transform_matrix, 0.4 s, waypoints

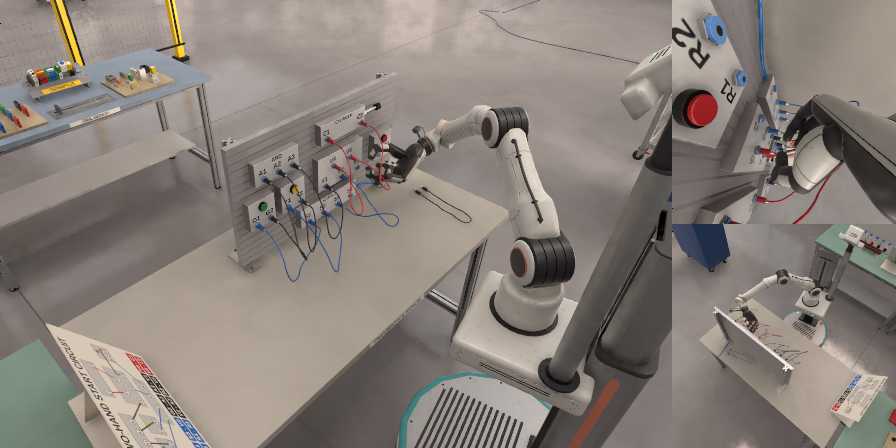R 681 -285 235, 68 69 26, -1 35 -93, 10, tips 24 44 155, 25 90 156, 9 62 105, -14 57 94, -30 55 84. Base. Camera 43 970 1093, 40 -67 -63, -85 -52 1
matrix: 0.736 -0.007 0.677 0.681 -0.632 0.355 0.689 -0.285 -0.245 -0.935 0.256 0.235; gripper: 0.010; thumb: 0.024 0.044 0.155; index: 0.025 0.090 0.156; middle: 0.009 0.062 0.105; ring: -0.014 0.057 0.094; little: -0.030 0.055 0.084
base: 0.000 0.000 0.000

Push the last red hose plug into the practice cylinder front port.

matrix: 0.736 -0.007 0.677 0.709 -0.632 0.354 0.690 -0.273 -0.245 -0.935 0.256 0.241
